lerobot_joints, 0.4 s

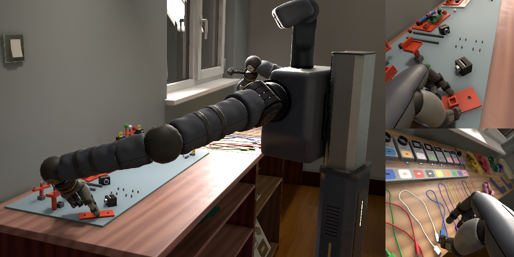R joints 64 66 -45 93 47 -92 49, 572 -498 211, -4 -8 -100, 81 -59 1, 13, tips 15 27 124, 15 66 126, 7 44 74, -10 40 66, -22 39 60. L joints 38 76 -53 60 135 -76 -57, 435 510 27, -28 -42 -87, -83 56 0, 13, tips 15 -26 124, 16 -65 125, 6 -43 68, -10 -40 59, -21 -40 54. Torso joints 609. Base. Camera -587 1343 551, 61 -77 -21, -78 -62 2
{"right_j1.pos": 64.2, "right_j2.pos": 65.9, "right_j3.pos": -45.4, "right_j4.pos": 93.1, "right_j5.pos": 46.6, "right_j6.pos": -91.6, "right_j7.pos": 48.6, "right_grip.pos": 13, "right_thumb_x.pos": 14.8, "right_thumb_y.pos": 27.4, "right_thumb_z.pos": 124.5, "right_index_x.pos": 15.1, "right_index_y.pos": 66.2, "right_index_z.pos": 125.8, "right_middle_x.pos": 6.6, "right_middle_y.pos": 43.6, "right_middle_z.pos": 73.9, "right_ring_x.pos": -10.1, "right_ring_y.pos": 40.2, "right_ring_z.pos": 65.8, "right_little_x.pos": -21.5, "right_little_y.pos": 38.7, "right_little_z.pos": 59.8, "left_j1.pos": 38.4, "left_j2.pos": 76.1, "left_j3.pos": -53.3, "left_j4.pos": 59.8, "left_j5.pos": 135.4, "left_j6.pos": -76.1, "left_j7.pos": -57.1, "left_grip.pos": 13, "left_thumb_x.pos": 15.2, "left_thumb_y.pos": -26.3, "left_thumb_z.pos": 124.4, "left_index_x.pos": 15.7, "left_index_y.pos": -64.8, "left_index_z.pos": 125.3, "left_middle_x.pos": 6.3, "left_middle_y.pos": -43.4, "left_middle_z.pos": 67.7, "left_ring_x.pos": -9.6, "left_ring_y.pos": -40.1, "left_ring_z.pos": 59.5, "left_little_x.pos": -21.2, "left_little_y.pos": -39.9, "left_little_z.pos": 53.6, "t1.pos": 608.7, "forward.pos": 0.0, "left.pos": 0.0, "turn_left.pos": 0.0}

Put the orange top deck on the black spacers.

{"right_j1.pos": 64.2, "right_j2.pos": 65.9, "right_j3.pos": -45.4, "right_j4.pos": 93.0, "right_j5.pos": 46.6, "right_j6.pos": -91.6, "right_j7.pos": 48.6, "right_grip.pos": 12, "right_thumb_x.pos": 14.7, "right_thumb_y.pos": 27.2, "right_thumb_z.pos": 124.4, "right_index_x.pos": 15.1, "right_index_y.pos": 66.4, "right_index_z.pos": 125.8, "right_middle_x.pos": 6.5, "right_middle_y.pos": 43.5, "right_middle_z.pos": 73.8, "right_ring_x.pos": -10.2, "right_ring_y.pos": 40.3, "right_ring_z.pos": 65.8, "right_little_x.pos": -21.3, "right_little_y.pos": 38.6, "right_little_z.pos": 59.8, "left_j1.pos": 38.3, "left_j2.pos": 76.4, "left_j3.pos": -53.2, "left_j4.pos": 59.8, "left_j5.pos": 135.6, "left_j6.pos": -76.3, "left_j7.pos": -57.1, "left_grip.pos": 17, "left_thumb_x.pos": 15.2, "left_thumb_y.pos": -25.3, "left_thumb_z.pos": 124.4, "left_index_x.pos": 14.8, "left_index_y.pos": -69.0, "left_index_z.pos": 125.4, "left_middle_x.pos": 6.3, "left_middle_y.pos": -43.6, "left_middle_z.pos": 74.3, "left_ring_x.pos": -10.6, "left_ring_y.pos": -41.1, "left_ring_z.pos": 64.5, "left_little_x.pos": -21.1, "left_little_y.pos": -39.1, "left_little_z.pos": 59.1, "t1.pos": 608.7, "forward.pos": 0.0, "left.pos": 0.0, "turn_left.pos": 0.0}
